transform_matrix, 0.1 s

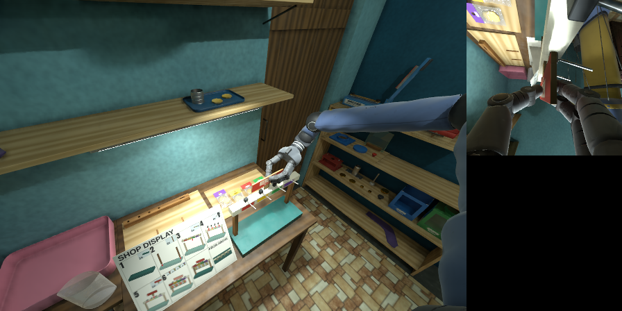R 679 -302 335, -40 77 -50, -89 -45 2, 4, tips 0 -14 176, 15 13 178, -15 13 178. Base. Head -11 37. Camera 142 -25 909, 78 -14 -61, -18 -98 0
matrix: 0.211 -0.893 -0.399 0.679 -0.457 -0.450 0.767 -0.302 -0.864 0.021 -0.503 0.335; gripper: 0.004; thumb: 0.000 -0.014 0.176; index: 0.015 0.013 0.178; middle: -0.015 0.013 0.178
base: 0.000 0.000 0.000
head: -0.185 0.654

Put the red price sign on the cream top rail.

matrix: 0.211 -0.892 -0.399 0.678 -0.457 -0.451 0.767 -0.301 -0.864 0.020 -0.503 0.347; gripper: 0.010; thumb: 0.000 -0.017 0.176; index: 0.015 0.017 0.178; middle: -0.015 0.017 0.178
